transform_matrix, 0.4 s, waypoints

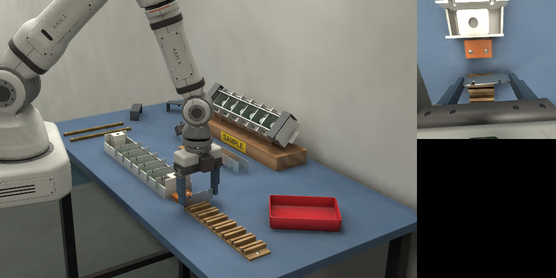R 461 -165 33, 1 0 -100, 96 26 1, 86. Base. Camera 35 -1371 670, 33 87 -36, 94 -35 0
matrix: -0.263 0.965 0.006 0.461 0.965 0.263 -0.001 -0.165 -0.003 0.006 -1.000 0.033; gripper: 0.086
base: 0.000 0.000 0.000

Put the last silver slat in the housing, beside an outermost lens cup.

matrix: -0.262 0.965 0.006 0.461 0.965 0.262 -0.001 -0.165 -0.002 0.006 -1.000 0.047; gripper: 0.076
